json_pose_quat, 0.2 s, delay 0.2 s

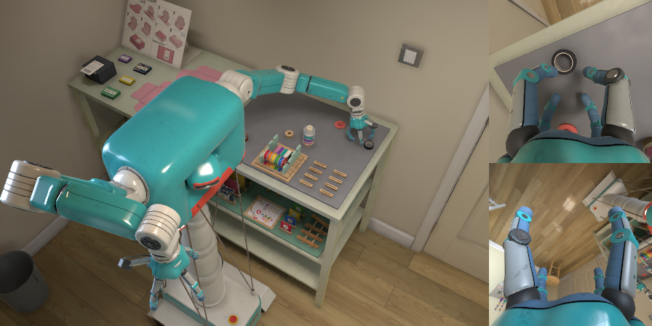R 317 -385 509, 0 0 -100, 0 100 0, 126, tips 0 -73 123, 72 0 123, 0 72 123, -72 0 123. L 363 700 49, 27 5 -96, 40 -91 7, 53, tips 0 33 123, 33 0 123, 0 -33 123, -33 0 123. Base. Camera 733 -674 1443, -38 53 -75, 83 55 -3
{"right": {"position": [0.317, -0.385, 0.509], "rotation": [0.000, 0.000, 1.000, 0.000], "gripper": 0.126, "thumb": [0.000, -0.073, 0.123], "index": [0.072, 0.000, 0.123], "middle": [0.000, 0.072, 0.123], "ring": [-0.072, 0.000, 0.123]}, "left": {"position": [0.363, 0.700, 0.049], "rotation": [0.005, 0.968, 0.210, 0.138], "gripper": 0.053, "thumb": [0.000, 0.033, 0.123], "index": [0.033, 0.000, 0.123], "middle": [0.000, -0.033, 0.123], "ring": [-0.033, 0.000, 0.123]}, "base": [0.000, 0.000, 0.000]}

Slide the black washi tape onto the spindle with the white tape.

{"left": {"position": [0.398, 0.705, 0.054], "rotation": [-0.034, 0.978, 0.200, 0.048], "gripper": 0.052, "thumb": [0.000, 0.033, 0.124], "index": [0.034, 0.000, 0.124]}}
